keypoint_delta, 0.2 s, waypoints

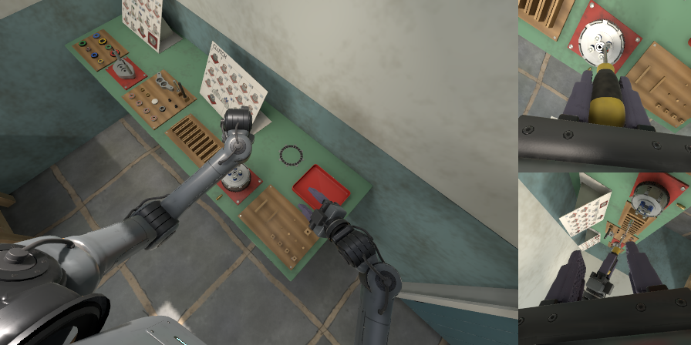R 153 703 208, -38 54 75, -44 61 -66, 52. L -75 747 405, -8 99 11, 92 12 -37, 31. Base. Head 31 67. Camera 1836, 0 92 39, 100 0 0

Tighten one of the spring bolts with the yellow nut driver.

R500500500500500500500500500 L488504517483497501537508467 B500500500 E499500
